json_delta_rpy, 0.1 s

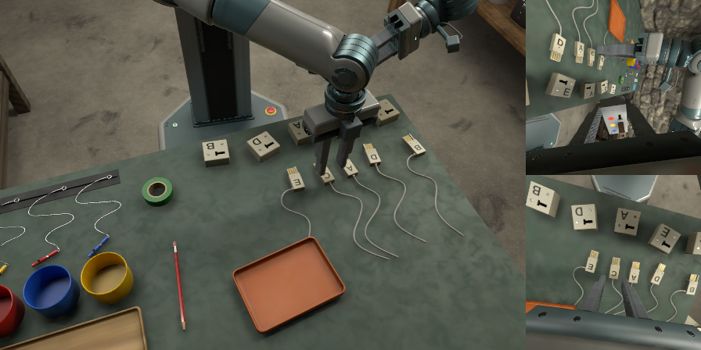R 688 163 63, -1 0 -100, -22 98 0, 37. L 531 226 161, 18 -88 -43, 36 -35 87, 54. Camera 1198 -74 770, -58 11 -81, 19 98 -1

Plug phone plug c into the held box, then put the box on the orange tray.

{"left": {"grip": 0.35}}
